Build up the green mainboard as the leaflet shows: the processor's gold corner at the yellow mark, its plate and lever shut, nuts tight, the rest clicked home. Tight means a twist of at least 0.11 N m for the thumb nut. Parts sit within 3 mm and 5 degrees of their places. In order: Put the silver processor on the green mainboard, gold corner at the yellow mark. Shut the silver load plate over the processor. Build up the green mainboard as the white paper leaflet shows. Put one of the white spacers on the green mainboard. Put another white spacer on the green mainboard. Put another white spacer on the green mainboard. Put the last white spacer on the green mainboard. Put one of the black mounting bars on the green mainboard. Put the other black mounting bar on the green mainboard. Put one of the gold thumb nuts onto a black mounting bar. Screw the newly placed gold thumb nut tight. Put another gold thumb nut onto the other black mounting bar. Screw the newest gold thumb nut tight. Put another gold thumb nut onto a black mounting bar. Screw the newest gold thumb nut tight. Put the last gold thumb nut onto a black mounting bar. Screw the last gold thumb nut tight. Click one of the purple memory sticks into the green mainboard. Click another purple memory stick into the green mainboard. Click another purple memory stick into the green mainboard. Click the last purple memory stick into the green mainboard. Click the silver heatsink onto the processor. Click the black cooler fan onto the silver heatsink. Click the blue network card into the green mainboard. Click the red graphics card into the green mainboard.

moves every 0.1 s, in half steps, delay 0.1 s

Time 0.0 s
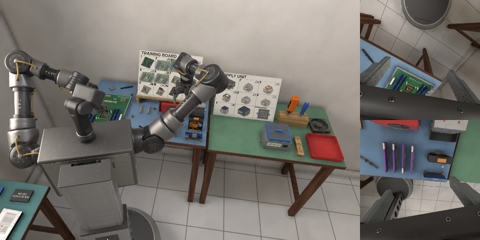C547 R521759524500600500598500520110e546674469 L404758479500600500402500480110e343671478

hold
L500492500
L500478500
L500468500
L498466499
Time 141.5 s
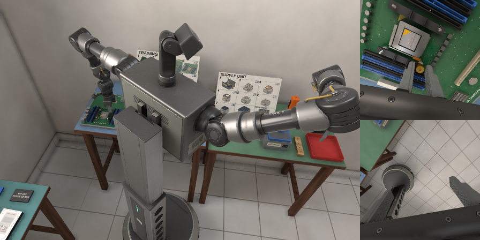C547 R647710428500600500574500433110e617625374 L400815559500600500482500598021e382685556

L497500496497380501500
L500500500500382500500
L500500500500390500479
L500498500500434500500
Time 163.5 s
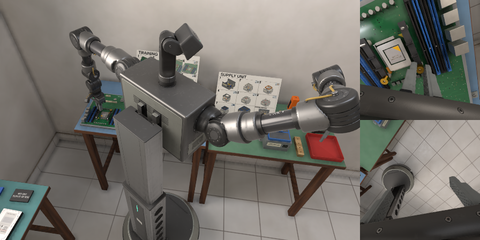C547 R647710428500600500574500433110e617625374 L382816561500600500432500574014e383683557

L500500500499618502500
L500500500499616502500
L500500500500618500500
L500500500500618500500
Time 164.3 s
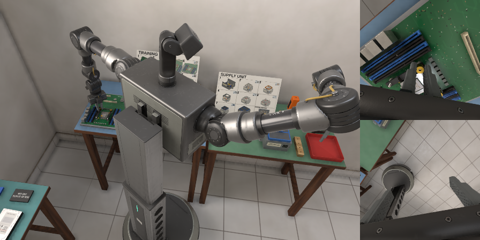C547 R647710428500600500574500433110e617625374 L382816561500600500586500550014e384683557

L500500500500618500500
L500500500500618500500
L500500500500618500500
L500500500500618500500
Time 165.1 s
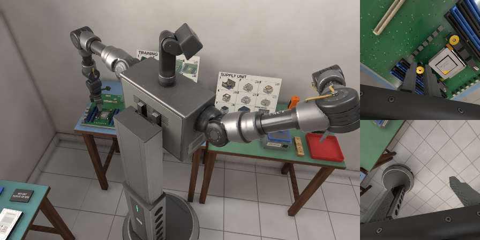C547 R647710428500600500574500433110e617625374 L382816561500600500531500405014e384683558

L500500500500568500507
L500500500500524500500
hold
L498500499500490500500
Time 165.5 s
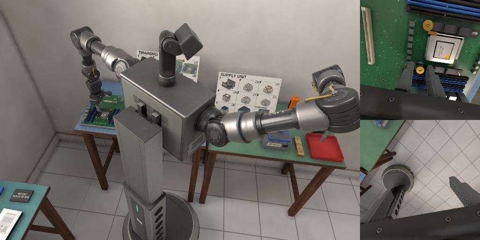C547 R647710428500600500574500433110e617625374 L382816561500600500479500402021e384683558

L498500499500450500500
L500500500500406500500
L500500500500386500500
L500500500500384500500
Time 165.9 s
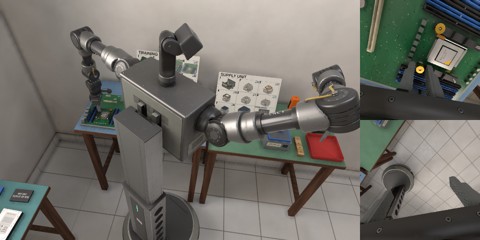C547 R647710428500600500574500433110e617625374 L382816561500600500516500401021e384683558

L500500500500380500500
L500500500502382501500
L500500500502384501500
L501500498500382500500
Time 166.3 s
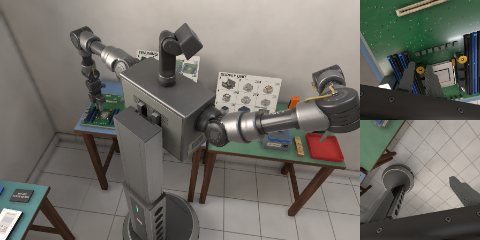C547 R647710428500600500574500433110e617625374 L382816561500600500587500450021e384683558

L501498498500384500500
L500498500500382500500
L499500502500382500500
L500500500500384500500
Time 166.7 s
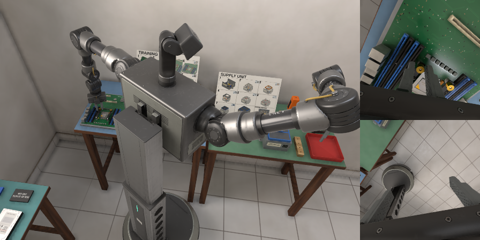C547 R647710428500600500574500433110e617625374 L382816561500600500593500536021e384683557

L500500500500382500500
L500500500500384500500
L500500500500384500500
L500500500500382500500
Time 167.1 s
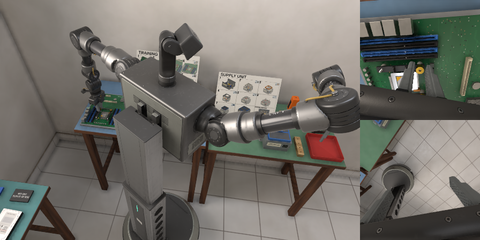C547 R647710428500600500574500433110e617625374 L382816561500600500531500595021e383683557

L500500500500382500500
L500500500500384500500
L500500500500384500500
L501500498500384500500
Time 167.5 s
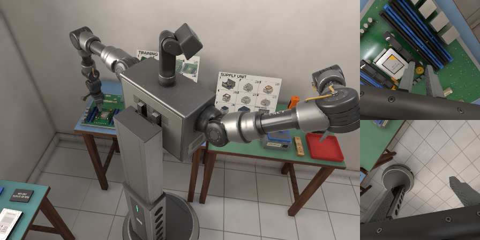C547 R647710428500600500574500433110e617625374 L382816561500600500445500584021e383683557

L500500500500384500500
L500500500500380500500
L500500500500382500500
L500500500500390500488
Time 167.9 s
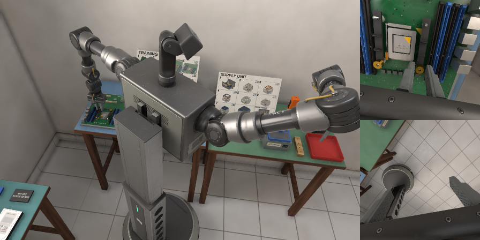C547 R647710428500600500574500433110e617625374 L382816561500600500401500511021e383683557

L500498500500434500500
L500498500500476500500
hold
L500500500500508500500
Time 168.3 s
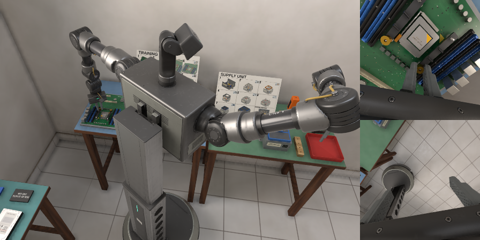C547 R647710428500600500574500433110e617625374 L382816561500600500409500459013e383683557

L500500500500550500495
L500500500500594500500
L500500500500614500500
L500500500500616500500
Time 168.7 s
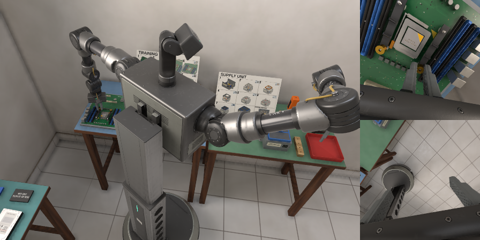C547 R647710428500600500574500433110e617625374 L382816561500600500400500494013e383683557

L498500499500618500500
L498500499500618500500
L498500499499618502500
L498500499499618502500
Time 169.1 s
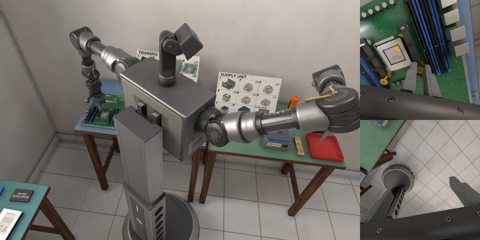C547 R647710428500600500574500433110e617625374 L382816561500600500432500573013e383683557

L498500499500618500500
L498500499500616500500
L500500500500618500500
L500500500500616500500
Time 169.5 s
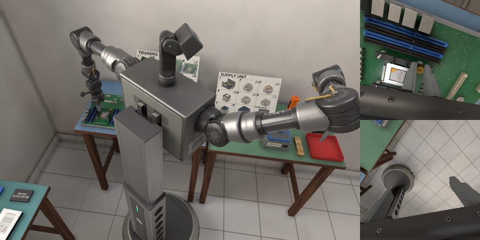C547 R647710428500600500574500433110e617625374 L382816561500600500515500599013e383683557

L500500500500616500500
L498500499500618500500
L498500499499616502500
L500500500499616502500
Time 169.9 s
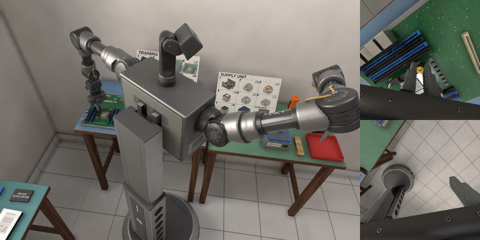C547 R647710428500600500574500433110e617625374 L382816561500600500586500550013e384683557

L500500500500618500500
L500500500500618500500
L500500500498616499500
L500500500498616499500
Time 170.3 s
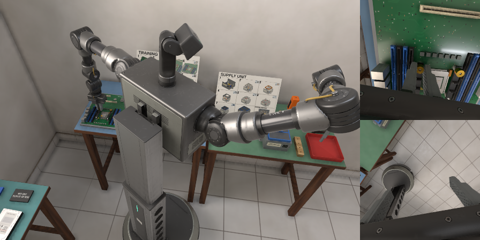C547 R647710428500600500574500433110e617625374 L382816561500600500594500465013e384683558

L500500500500618500500
L500500500500618500500
L500500500500618500500
L500500500500608500510
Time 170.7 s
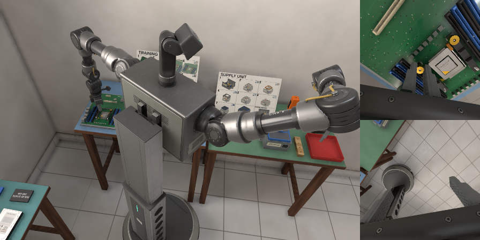C547 R647710428500600500574500433110e617625374 L382816561500600500531500405013e384683558

L500500500498566499508
L500500500498524499500
hold
hold
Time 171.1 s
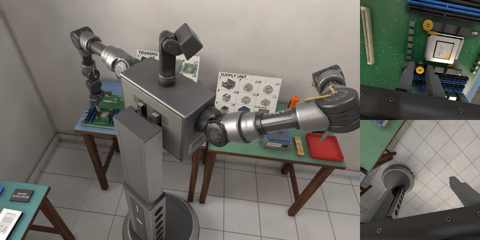C547 R647710428500600500574500433110e617625374 L382816561500600500479500402022e384683558

hold
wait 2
L500498500502450501500
L500498500502400501500
L500500500500384500500
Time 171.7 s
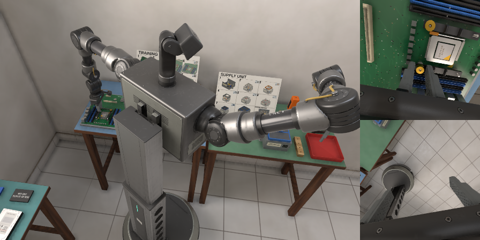C547 R647710428500600500574500433110e617625374 L382816561500600500494500400021e384683558

L499500497500384500500
L500500500500382500500
L500500500500382500500
L500500500500382500500
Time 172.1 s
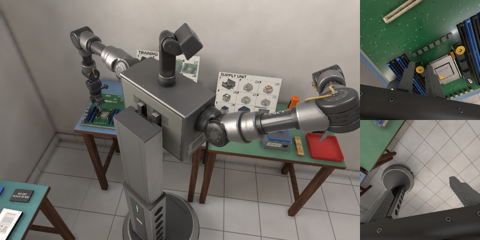C547 R647710428500600500574500433110e617625374 L382816561500600500573500432021e384683558

L500500500502382501500
L500500500502384501500
L500500500500382500500
L500500500500384500500
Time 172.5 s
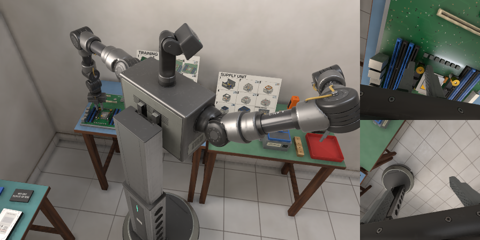C547 R647710428500600500574500433110e617625374 L382816561500600500599500515021e384683557

L500500500500382500500
L500500500500382500500
L500498500500382500500
L500498500500382500500
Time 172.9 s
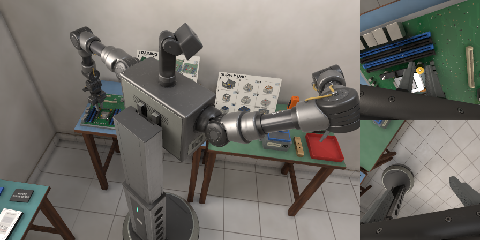C547 R647710428500600500574500433110e617625374 L382816561500600500551500586021e384683557

L500500500500382500500
L500500500500382500500
L500500500500384500500
L500500500500384500500
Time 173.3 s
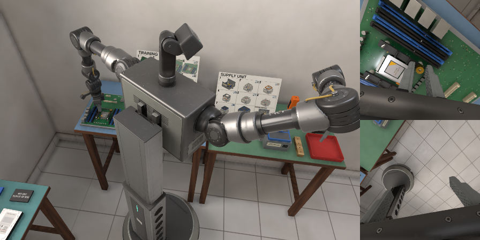C547 R647710428500600500574500433110e617625374 L382816561500600500465500594021e383683557

L500500500500382500500
L500500500500382500500
L501500498500390500479
L501500498500430500500
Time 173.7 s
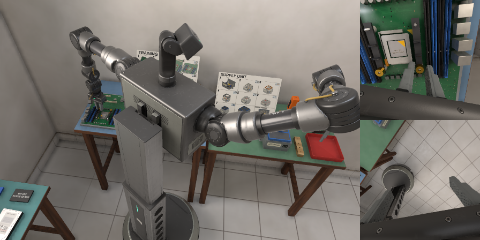C547 R647710428500600500574500433110e617625374 L382816561500600500405500532021e383683557

hold
hold
hold
hold
L500500500500546500500
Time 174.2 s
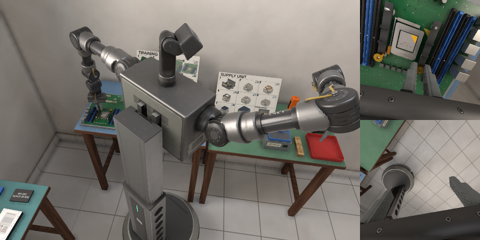C547 R647710428500600500574500433110e617625374 L382816561500600500400500502013e383683557

L500500500500592500500
L500500500500608500500
L500500500500610500500
L500500500500610500500
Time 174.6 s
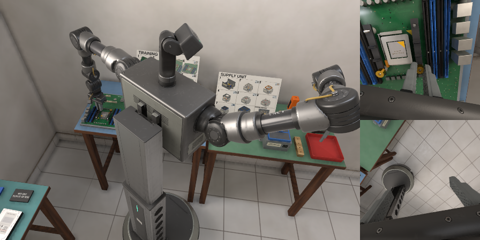C547 R647710428500600500574500433110e617625374 L382816561500600500416500554013e383683557

L500500500499610502500
L500500500499610502500
L500500500500610500500
L500500500500608500500
